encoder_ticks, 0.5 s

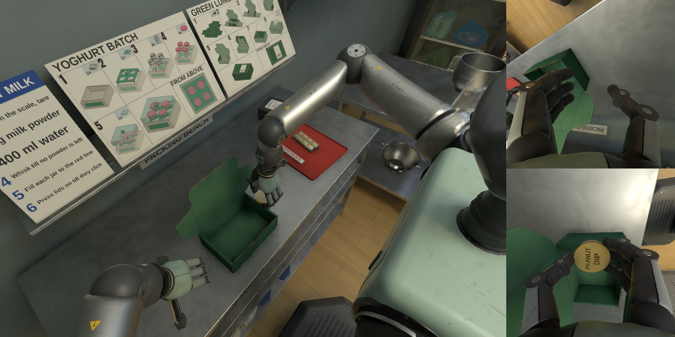R joints 101 25 -111 109 -72 -3 -5, 505 -98 134, 13 -1 -99, -99 4 -13, 48, tips 0 -32 144, 23 27 146, 0 34 147, -23 27 146. L joints 119 69 -124 124 -57 9 24, 472 255 196, 16 -34 -93, 54 82 -21, 52, tips 0 36 145, 23 -34 147, 0 -34 147, -23 -34 147. Torso joints 760. Base. Camera 174 314 886, 44 -49 -76, -77 -63 -4
3201,2332,790,3286,1234,2015,1991,48,0,-32,144,23,27,146,0,34,147,-23,27,146,3406,2828,642,3457,1397,2152,2321,52,0,36,145,23,-34,147,0,-34,147,-23,-34,147,760,0,0,2048

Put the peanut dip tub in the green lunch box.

3211,2071,773,3046,1261,2171,2024,34,0,-23,143,23,26,145,0,22,145,-23,24,145,3406,2828,642,3458,1398,2151,2321,52,0,36,145,23,-33,147,0,-34,147,-23,-34,147,761,0,0,2048
